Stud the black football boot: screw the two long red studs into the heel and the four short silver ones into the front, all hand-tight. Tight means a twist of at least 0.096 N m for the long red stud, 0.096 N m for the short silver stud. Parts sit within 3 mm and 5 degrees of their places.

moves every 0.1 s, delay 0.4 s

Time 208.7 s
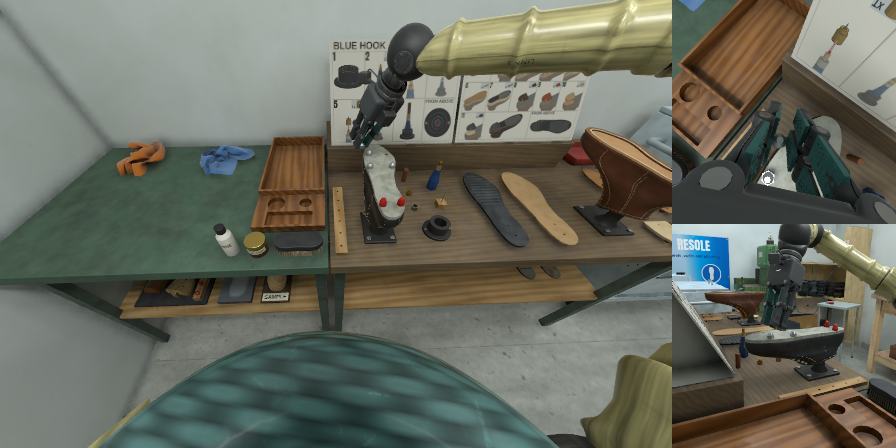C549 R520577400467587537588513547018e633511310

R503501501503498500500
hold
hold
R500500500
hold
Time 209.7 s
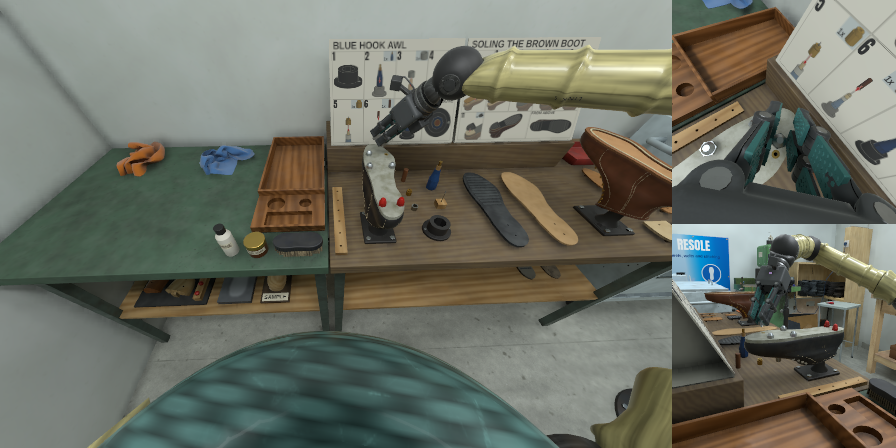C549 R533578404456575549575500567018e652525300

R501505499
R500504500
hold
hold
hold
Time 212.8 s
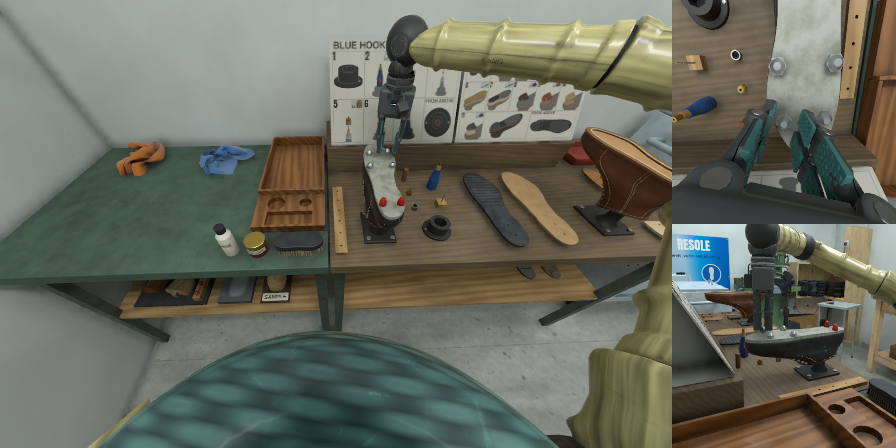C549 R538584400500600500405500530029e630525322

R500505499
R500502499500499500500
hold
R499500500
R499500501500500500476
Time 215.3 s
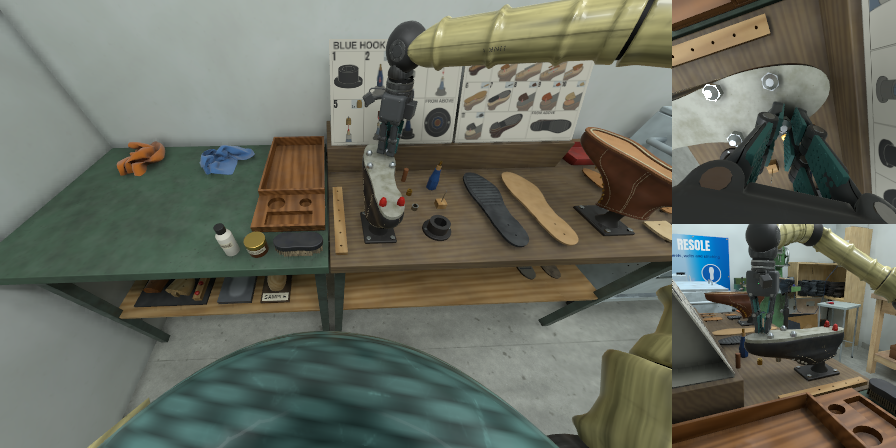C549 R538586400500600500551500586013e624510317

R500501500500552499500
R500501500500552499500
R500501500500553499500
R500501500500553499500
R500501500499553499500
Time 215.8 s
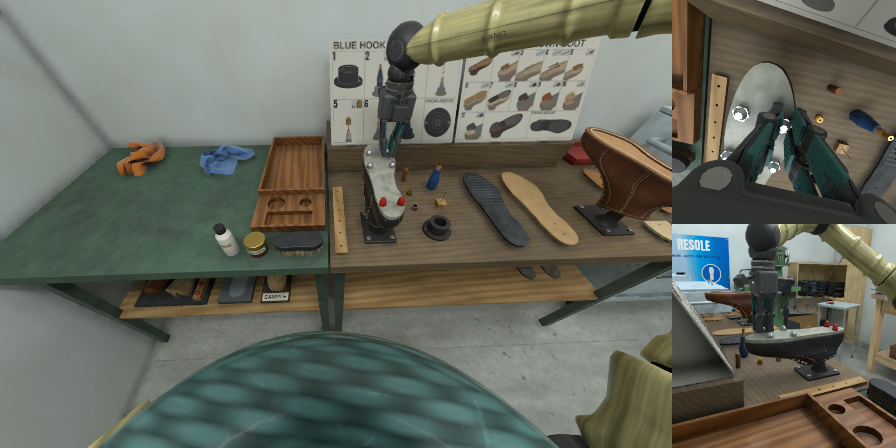C549 R538586400500600500600500503013e617499314

R500500500499553499500
R500500500500553499500
R500500500500551499500
R500500500499539499500e486490497
R500500500499525499500e498499501
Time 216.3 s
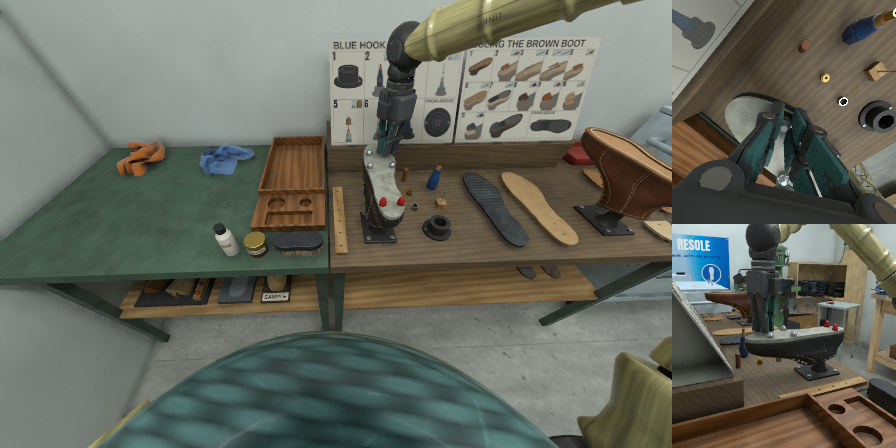C549 R537586400499600500547500412013e606487309

R501500500500512500500
R501500500500504500500
hold
hold
R500500500500499500515
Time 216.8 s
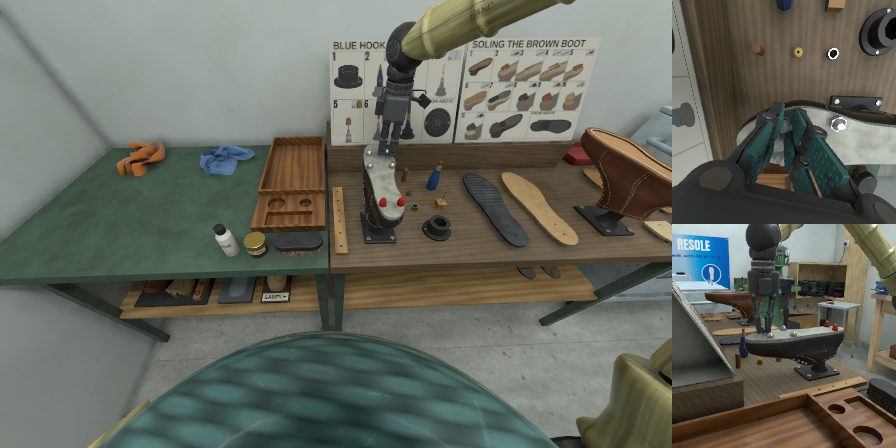C549 R537586400500600500479500402013e596480306

R500500500500499500512
hold
hold
R499500500500487500500
R499500500500465500500
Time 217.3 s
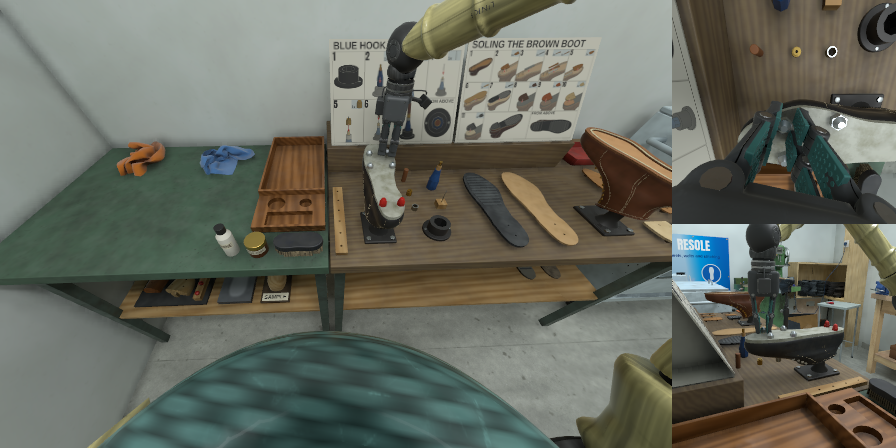C549 R538586400500600500475500403017e596480306

R500500500500450500500
R500500500500446500500
R499500499500446500500
R499500500500445500500
R500500500500445500500
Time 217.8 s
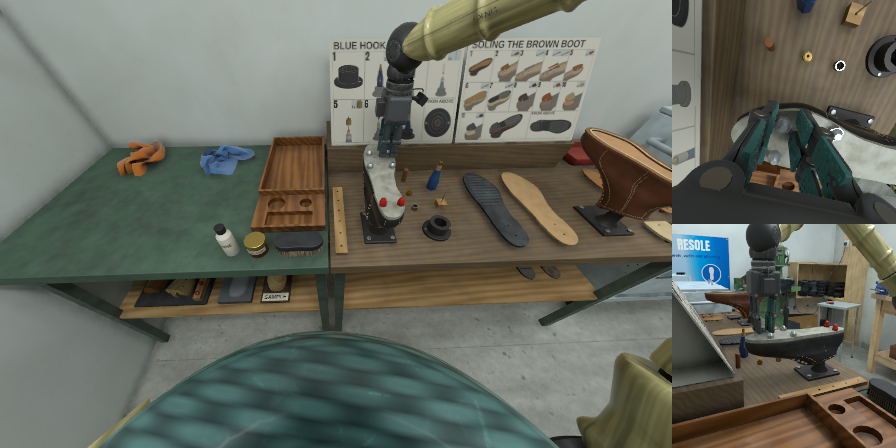C549 R537586400500600500510500401025e600483307

R500500500500446501500
R499500500500445501500
R500501500500445500500
R500501500500446500500
R499500499500447500500
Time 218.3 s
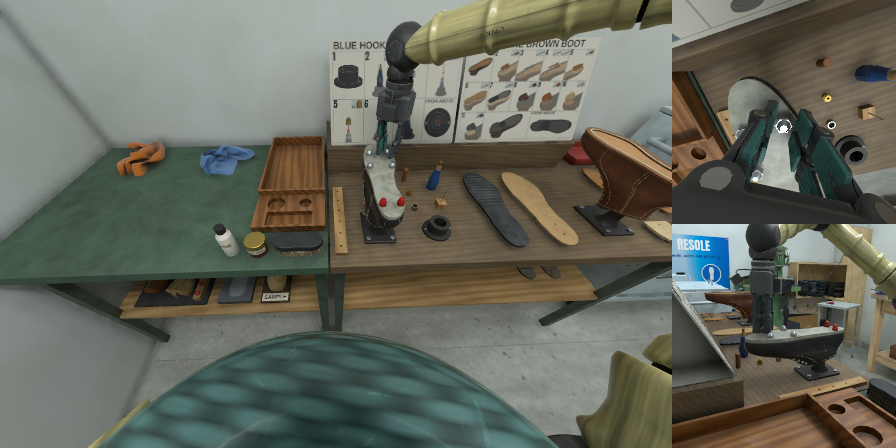C549 R537586400500600500591500459025e614496312

R499499500500448500500
R500500500500448500500
R500500500500448500500
R499500500500448500500
R499500500499448500500
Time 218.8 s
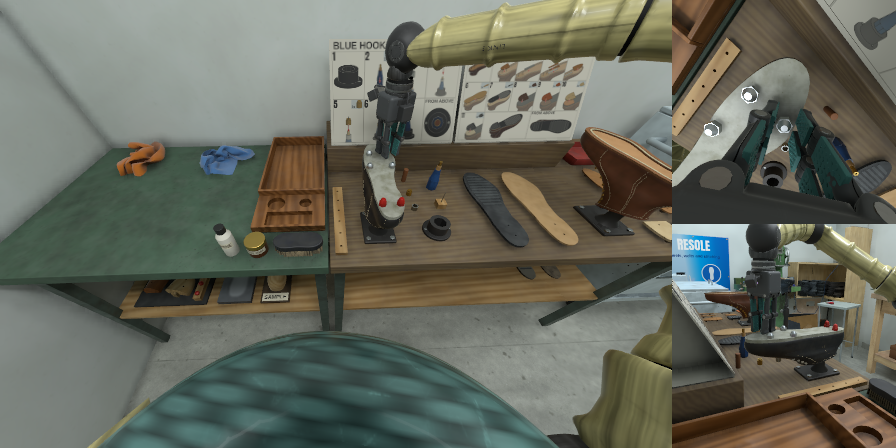C549 R537586400500600500587500549025e623508317

R499500500499448500500
R500501500500448500500
R500500499500448500500
R500499500500448500500
R500500500500448500500
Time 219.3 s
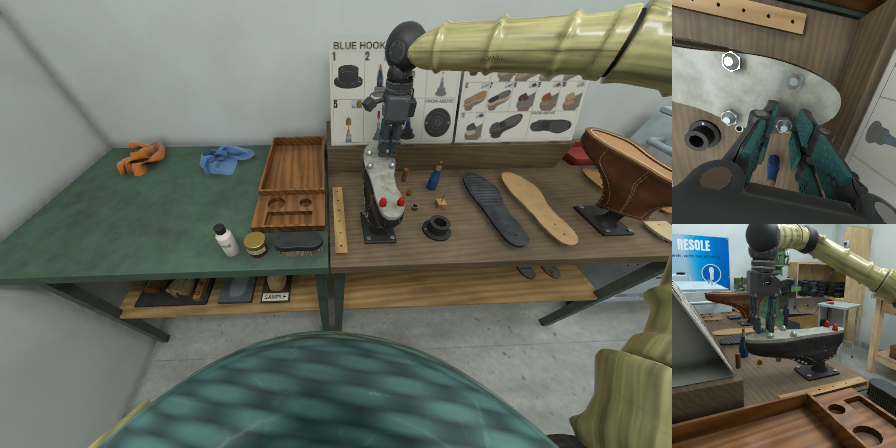C549 R538586400500600500496500600025e627518320

R500501500500448500500
R499500500500448500500
R499499500499449500500
R499500500499456500500
R500500500500466500475
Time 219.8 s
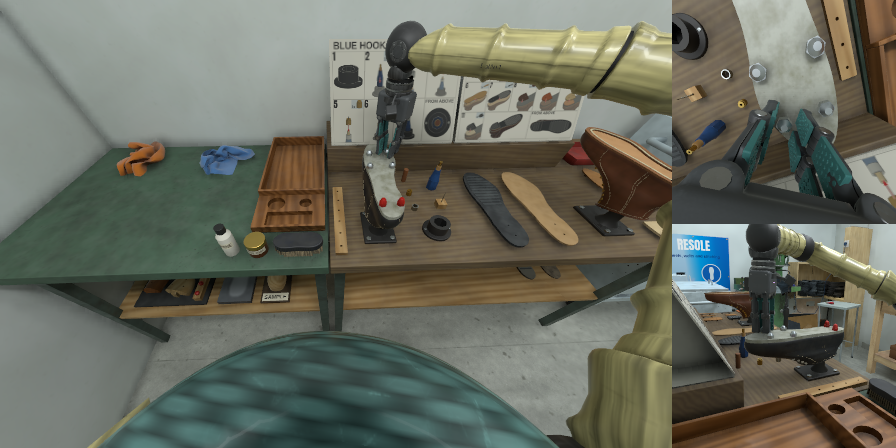C549 R538586400500600501414500551025e630527323

R500500499500480500500
R499500499
hold
hold
hold
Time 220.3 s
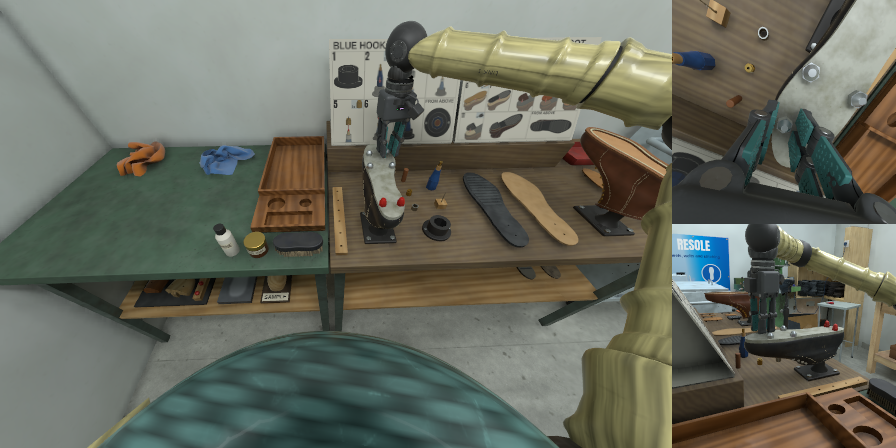C549 R538586400500600500403500474020e632533324

R500500500500522500500
R500500500500544500500
R500500500500552500500
R500500500500552500500e498489496
R500500500500552499500
R500500500500552499500
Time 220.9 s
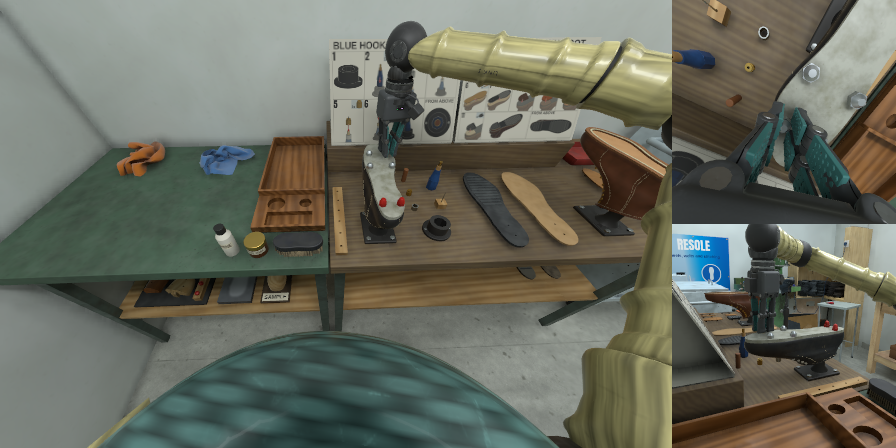C549 R538586400500600500401500485013e632532324

R500500500500552500500
R500500500500552500500
R500500500500552499500
R500500500500553499500
R499500500500553500500
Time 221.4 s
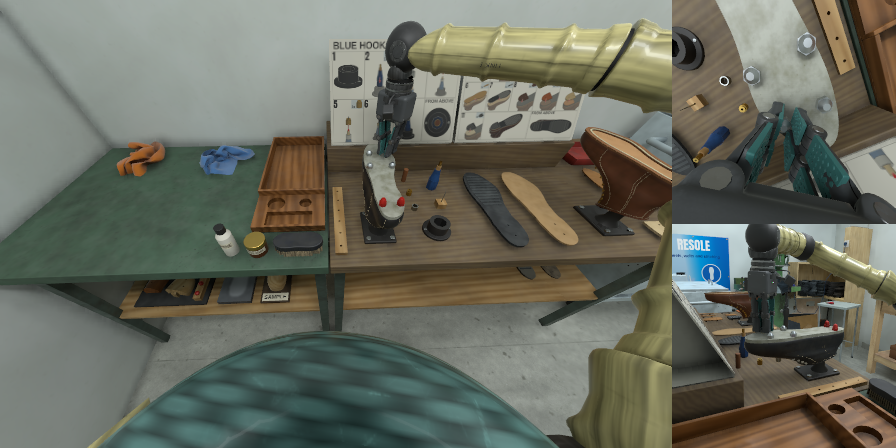C549 R538586400500600500426500567013e630525322

R499500500500552500500e493486496
R500500500500552499500
R500500500500552500500
R500500500500552500500
R499500500499553499500
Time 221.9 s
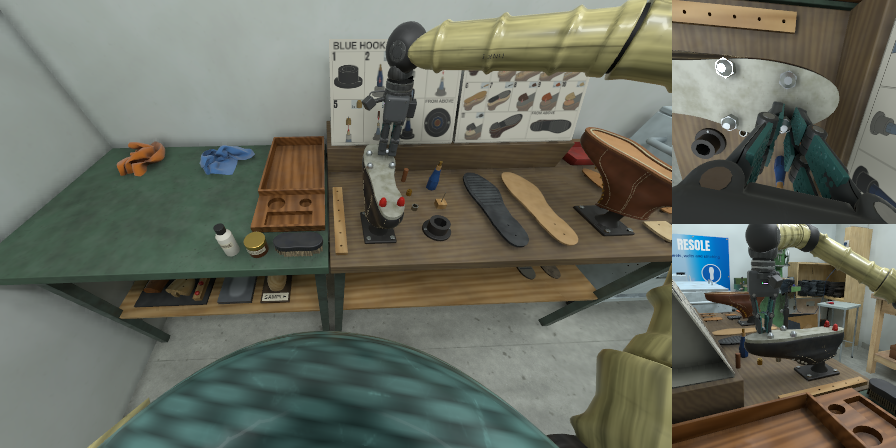C549 R538586400500600500527500596013e626516319

R499500500499555499500
R499500500500555499500
R500500500500555499500
R500500500500555500500
R500500500500554499500
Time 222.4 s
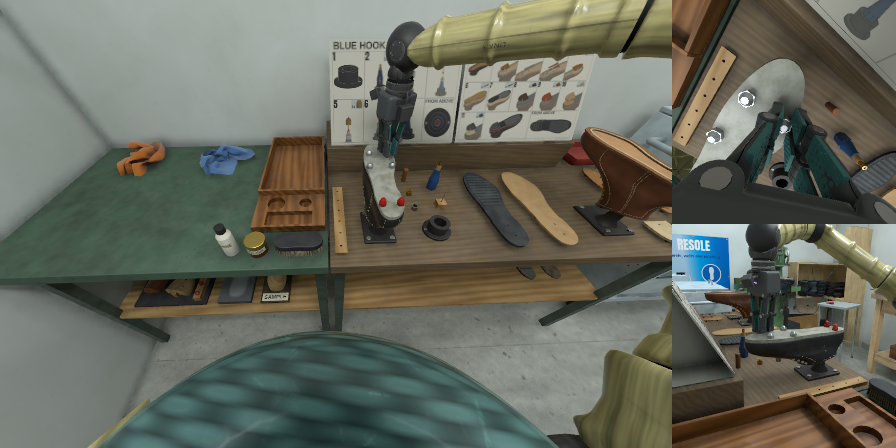C549 R537586400500600500596500529013e621506316

R499500500499554499500
R499500500500555499500
R499500500500555499500
R500500500500551499500
R500500500500540499500
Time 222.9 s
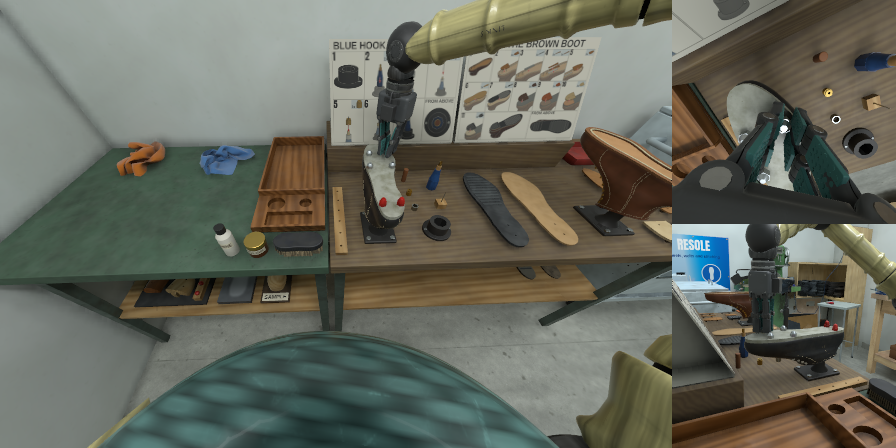C549 R537586400500600500573500432013e612494312

R500500500500527499515
R500500500500513500512
hold
hold
R499500500500491499500
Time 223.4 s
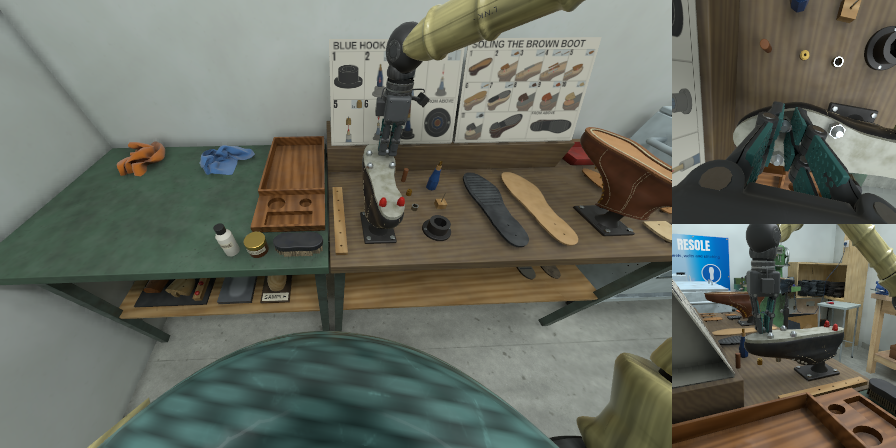C549 R537586400500600500487500401013e599482307

R499500500500470499500
R500500500500452500500
R501500500500446501500
R500500500500445500500
R499500500500445500500
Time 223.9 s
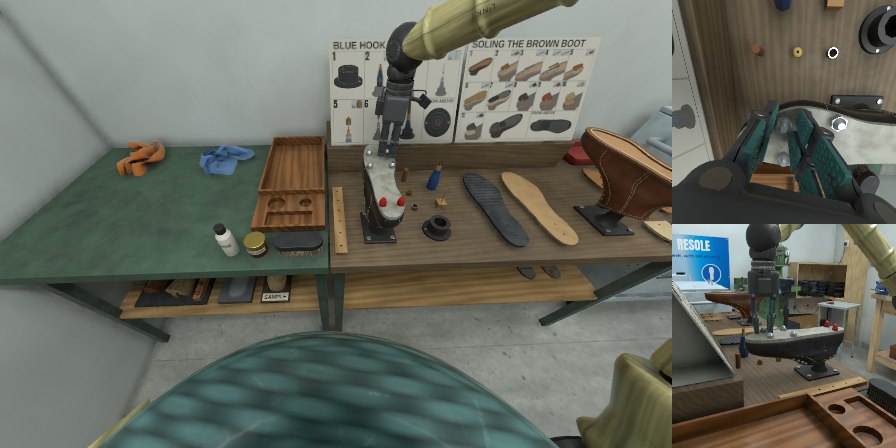C549 R537586400500600500481500402025e598481307

R499500499500445500500
R500500499500446500500
R500500500500446500500
R499501500499445500500
R499501500499445500500
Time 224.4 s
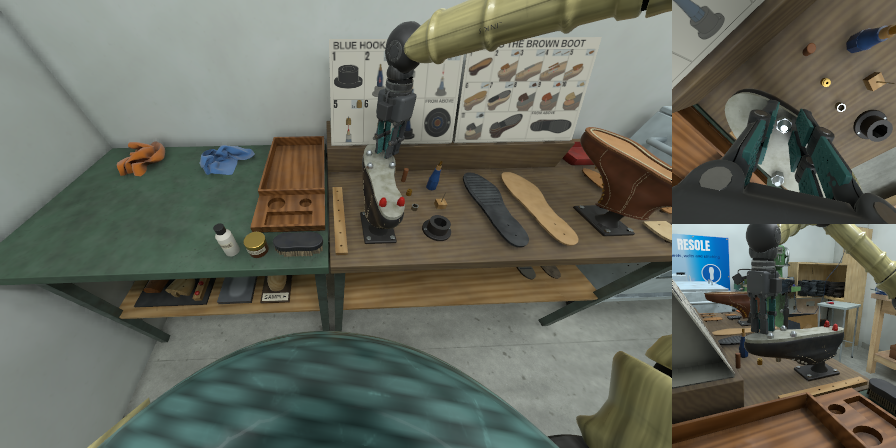C549 R537586400500600500571500430025e612494312

R500500500500447501500
R500499500500448501500
R500500500500448500500
R499501500500448500500
R499500500500448500500
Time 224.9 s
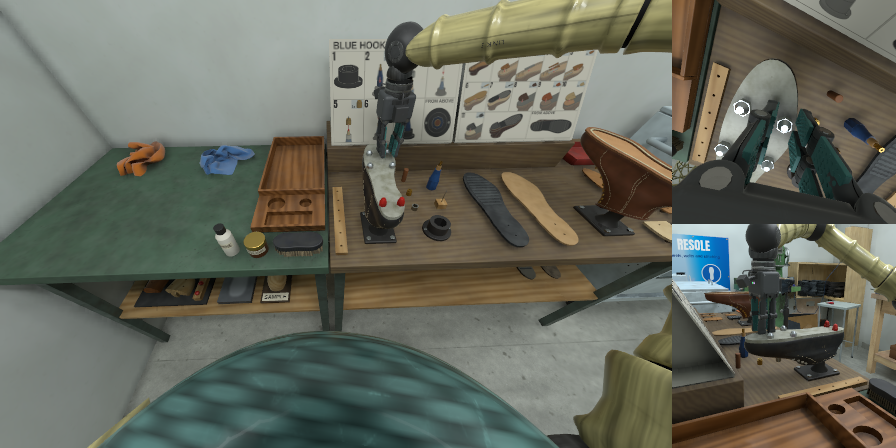C549 R537587400500600500596500527025e621506316

R500500500500448500500
R500500500500448500500
R499500500500448500500
R499500499499448500500
R500500500500448500500
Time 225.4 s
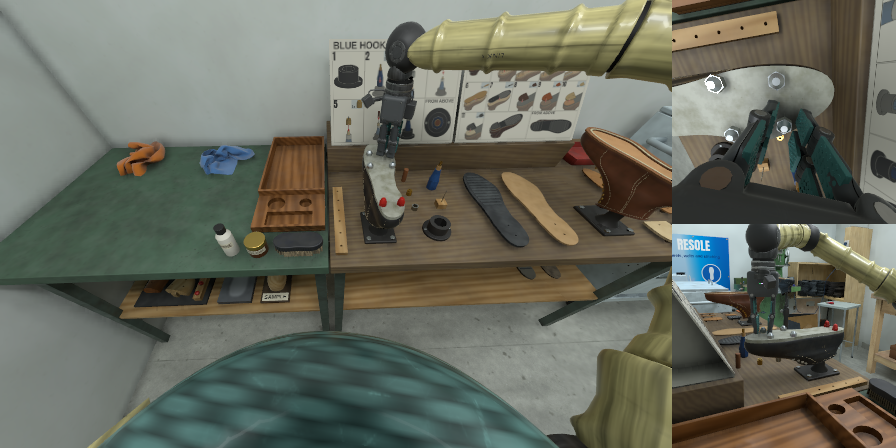C549 R538586400500600500530500595025e627517319

R500500500500448500500
R500500499500448500500
R499500500500448500500
R499500500500448500500
R500501500500454500500
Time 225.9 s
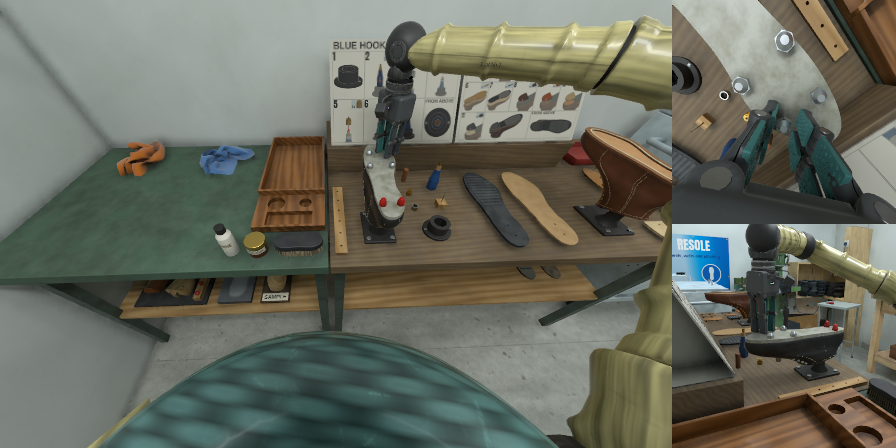C549 R538586400500600500436500577025e630525322

R500500500500465500500
R499500499500479500500
R499499500500492500500
hold
R500500500500500500475
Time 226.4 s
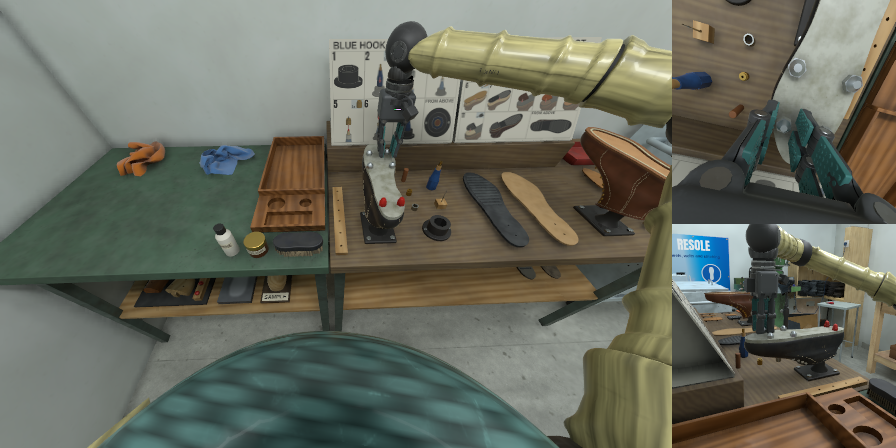C549 R538586400500600500400500492025e632532324

hold
hold
hold
hold
hold
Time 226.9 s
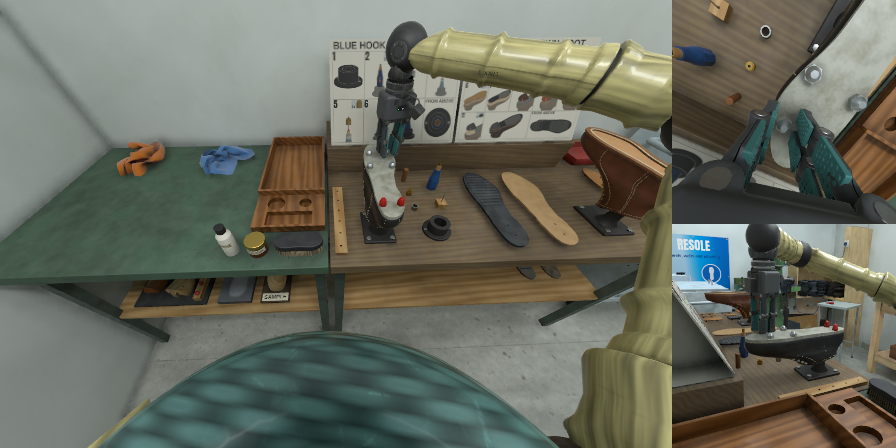C549 R538586400500600500404500473023e632533325

R500500500500522500500
R500500500500545500500
R500500500500552500500e497489497
R500500500500552500500
R500500500500552500500
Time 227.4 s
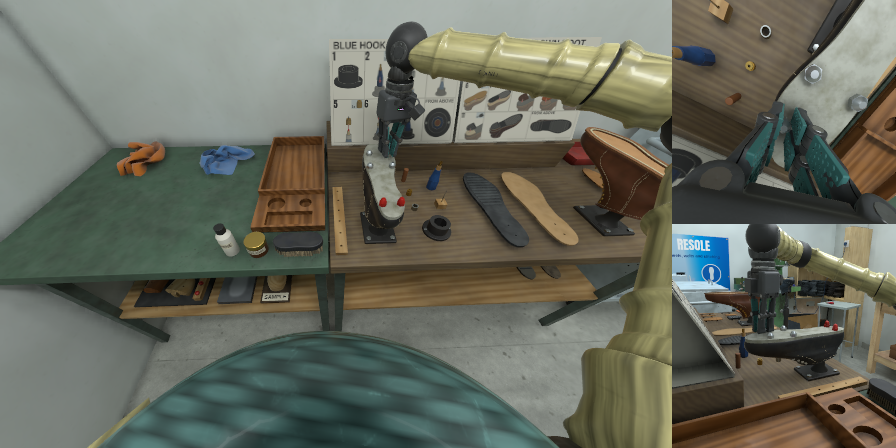C549 R538587400500600500404500473013e632533325

R500500500500552500500
R500500500500552500500
R500500500499552499500
R500500500499552499500
R500500500500553500500e495486496
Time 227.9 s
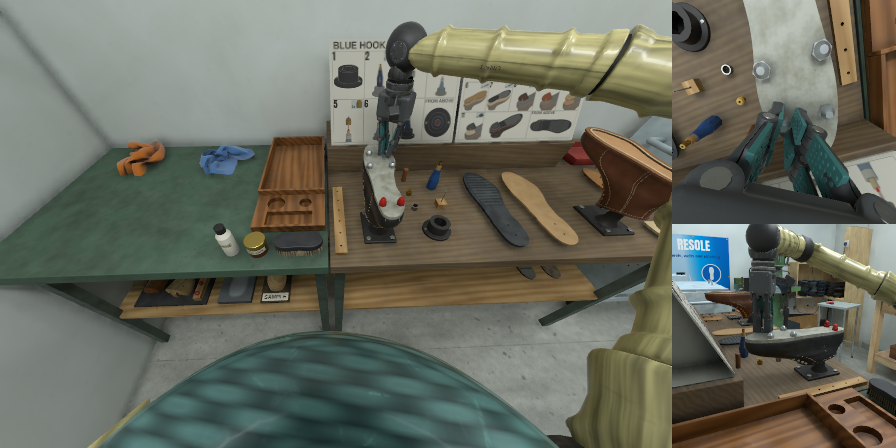C549 R538586400500600500421499561013e631527323

R500500500500553500500
R500500500500552499500
R500500500500552499500
R500500500500552500500
R500500500500552499500
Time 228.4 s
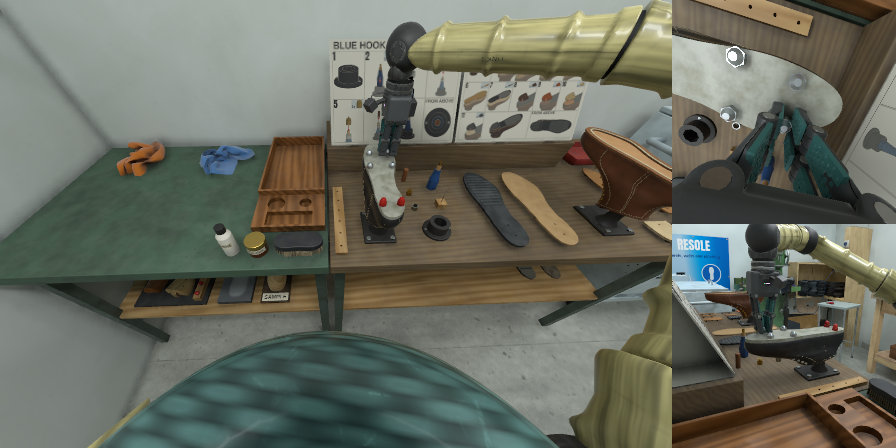C549 R538587400500600500509500600013e628519320

R499500500499552499500
R499500500500552500500
R499500500500553499500
R500500500500555499500
R500500500500555500500
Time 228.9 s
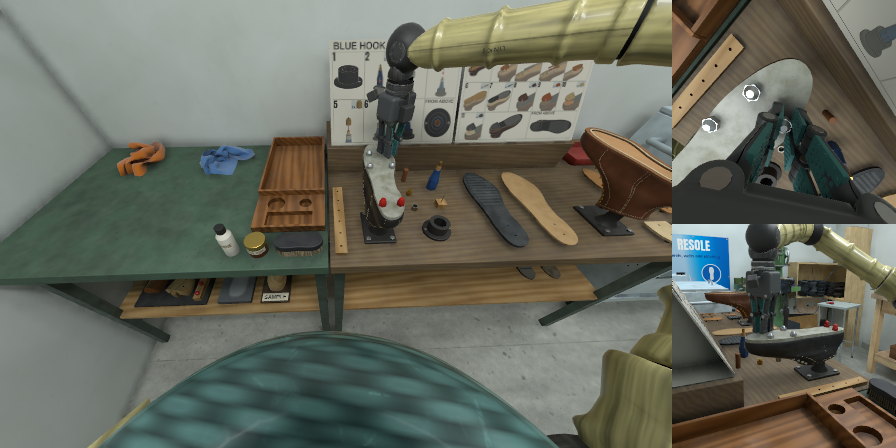C549 R538587400500600500588500547013e623509317

R500500500500554499500
R499500500499555499500
R499500500499555499500
R499500500500554499500
R500500500500551499500
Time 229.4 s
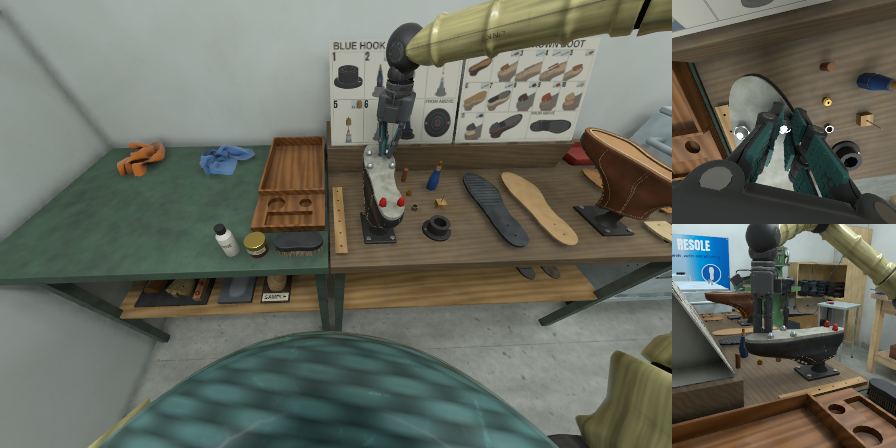C549 R538587400500600500591501458013e615497313

R500500500500541499500
R500500500500527499514
R500500500500513500512
hold
hold
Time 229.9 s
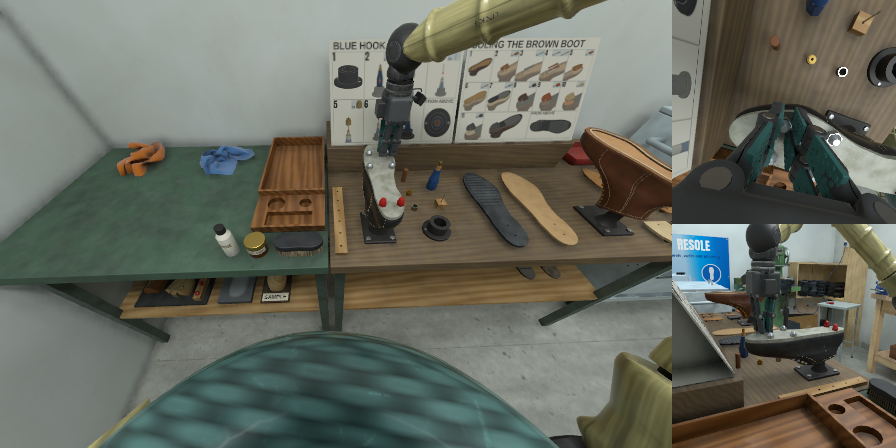C549 R537587400500600500501500400013e602485308

R499499499500493499500
R499499500500472500500
R500500500500453500500
R501501500500446500500
R500501500500445500500
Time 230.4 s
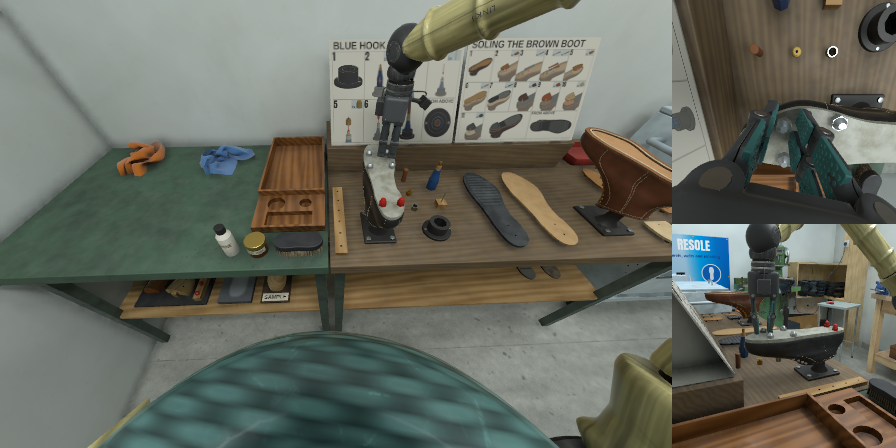C549 R537587400500600500475500403025e598482307

R499500500500445500500
R499500500500445500500
R500500500500446500500
R500500500500446500500
R500500500499445501500
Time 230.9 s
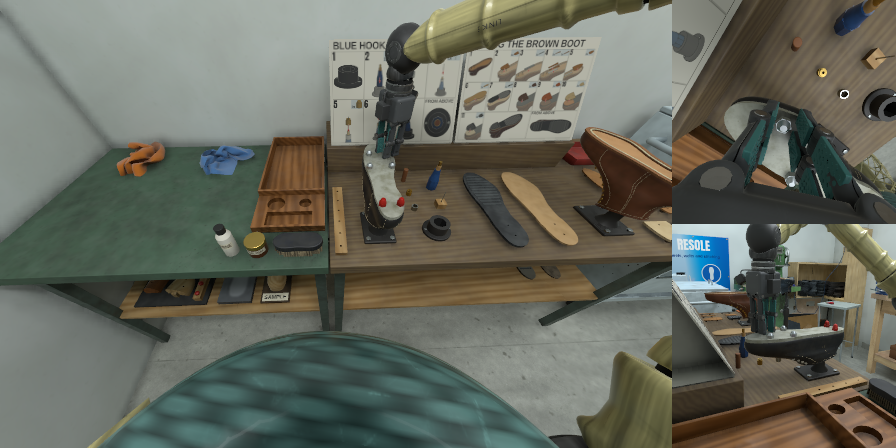C549 R537587400500600500553500415025e610492311

R499501500499445501500
R499501500500447500500
R499500499500448500500
R500499500500448500500
R500500500500448500500
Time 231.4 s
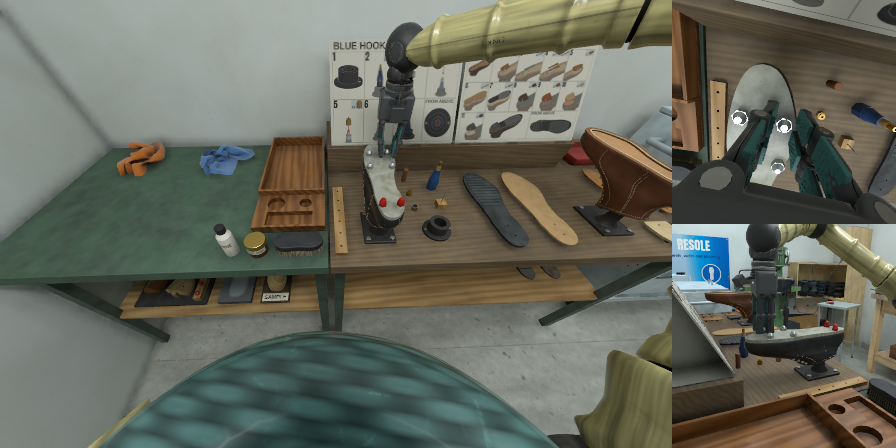C549 R538587400500600500600500504025e620504316

R500500500500448501500
R500500500500448501500
R500500500500448500500
R499500500500448500500
R499500499500448500500
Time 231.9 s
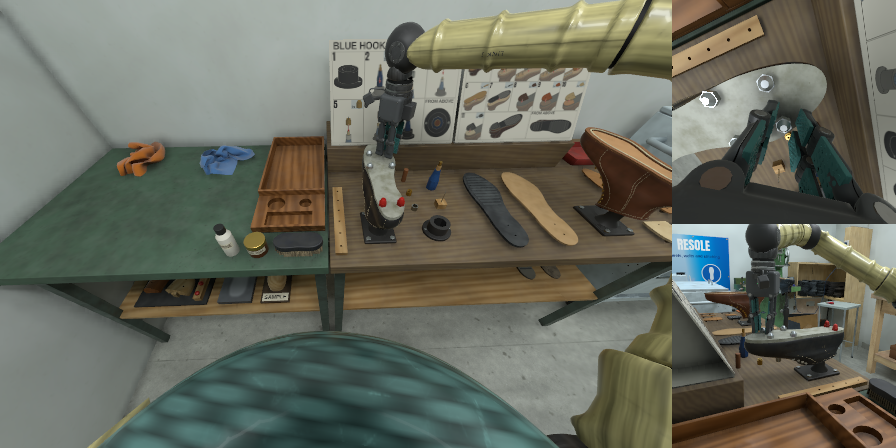C549 R538587400500600500550500587025e626515319

R500500500500448500500
R500501500500448500500
R499500500500448500500
R499500500500448500500
R500500500500448500500
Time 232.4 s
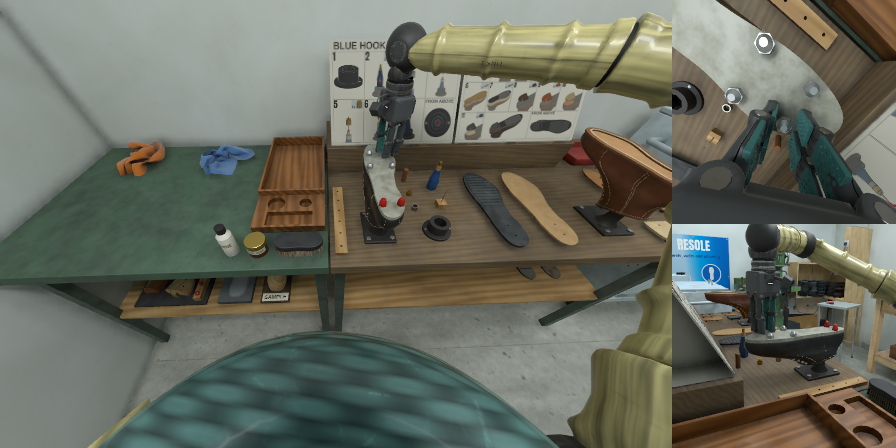C549 R538587400500600500454500589025e630524322

R500500500500453500500
R500500500500462500500
R499500499500474500500
hold
hold
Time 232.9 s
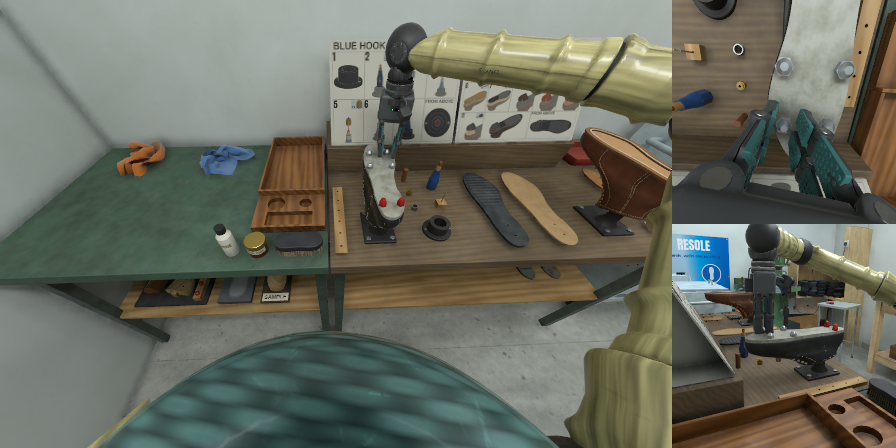C549 R538587400500600500402500520025e632532324

R500500500500500500500
R500500500500500500475
hold
hold
hold
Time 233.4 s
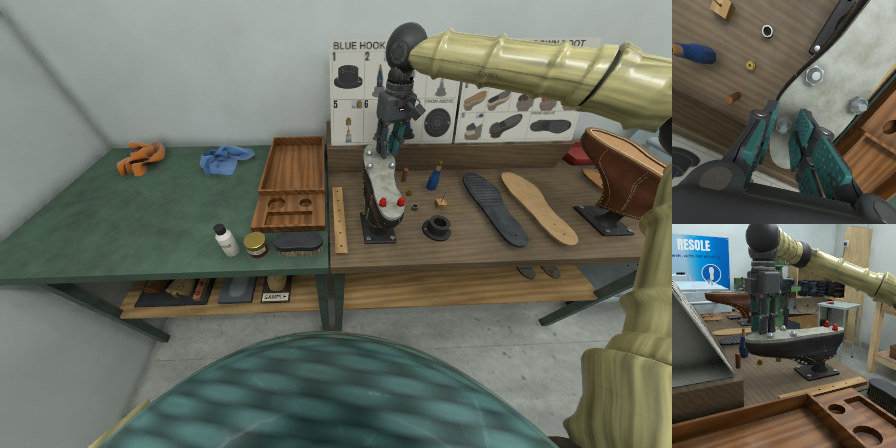C549 R538587400500600500404500470025e632534325

hold
hold
R500500500500522499500e499498500
R500500500500544499500
R500500500500552500500
R500500500500552500500
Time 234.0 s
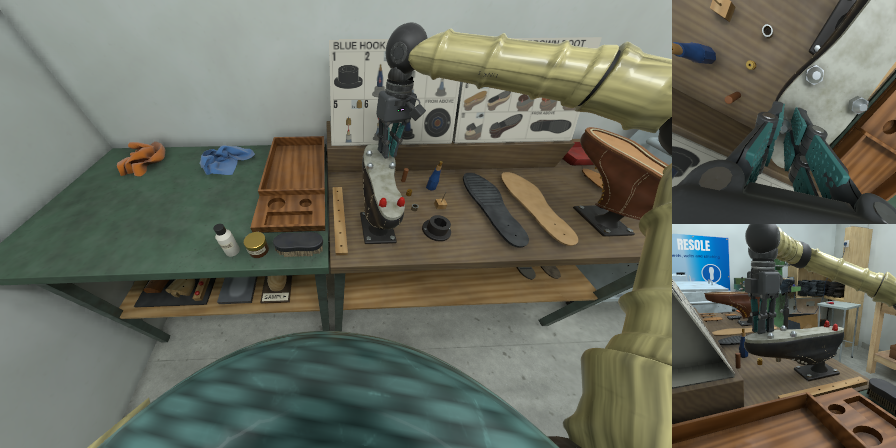C549 R538587400500600500404500470013e632534325

R500500500500552499500
R500500500500552499500
R500500500500552500500
R500500500500552500500
R500500500500552499500
